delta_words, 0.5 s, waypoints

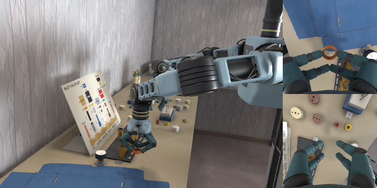R 107 432 1394, 0 100 0, 100 0 10, 31, tips 19 -24 131, 19 23 131, -19 24 131, -19 -24 131. L 19 459 913, 0 100 -1, -98 0 19, 26, tips 19 21 109, 19 -22 109, -19 -7 108, -19 7 108. Base. Camera 1348, 2 25 97, 100 -7 0

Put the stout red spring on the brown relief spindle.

R right 23 down 51 away 41 ccw 2 close 1t500500499i500500500m500500500r500500500 L left 39 up 22 away 178 tipaway 1 cw 11 close 15t500498499i500504498m500502499r500499499
